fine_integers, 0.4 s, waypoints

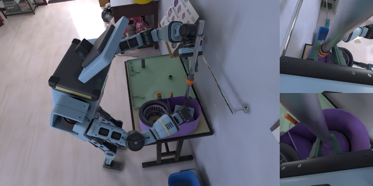R 626 53 907, 10 70 -70, 99 -15 0, 24. L 630 64 1242, 18 -69 -70, -97 -25 1, 33. Base. Camera 511 -683 1959, -15 62 -77, 99 14 -7
62630,5282,90710,-19047,-16340,-7900,2382,62993,6358,124192,20060,-15412,8302,3279,0,0,0

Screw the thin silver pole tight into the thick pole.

62639,5308,90715,-19047,-16328,-7879,65,62927,6189,124260,24716,-9691,10158,3279,-5,-6,1
